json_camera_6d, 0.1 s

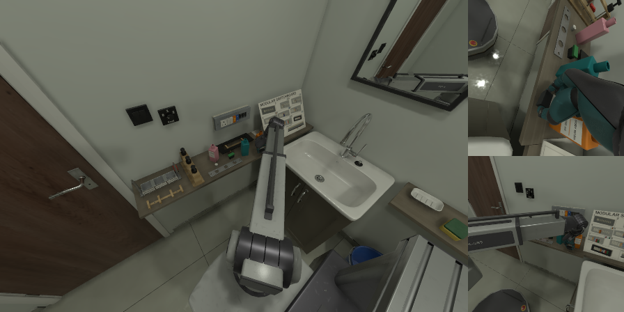R 195 -39 1049, 29 46 84, -93 33 14, 9, tips 14 33 122, 15 81 123, 7 32 70, -8 29 64, -17 31 57. Base. Camera 770, 0 -69 -72
{"arm": {"position": [0.195, -0.039, 1.049], "rotation": [0.217, 0.825, -0.522, -0.932, 0.334, 0.140], "gripper": 0.009, "thumb": [0.014, 0.033, 0.122], "index": [0.015, 0.081, 0.123], "middle": [0.007, 0.032, 0.070], "ring": [-0.008, 0.029, 0.064], "little": [-0.017, 0.031, 0.057]}, "base": [0.000, 0.000, 0.000]}

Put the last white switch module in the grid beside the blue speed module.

{"arm": {"position": [0.210, -0.038, 1.047], "rotation": [0.066, 0.899, -0.433, -0.886, 0.252, 0.389], "gripper": 0.000, "thumb": [0.017, 0.054, 0.114], "index": [0.016, 0.062, 0.122], "middle": [0.007, 0.032, 0.069], "ring": [-0.008, 0.028, 0.064], "little": [-0.016, 0.031, 0.057]}, "base": [0.000, 0.000, 0.000]}
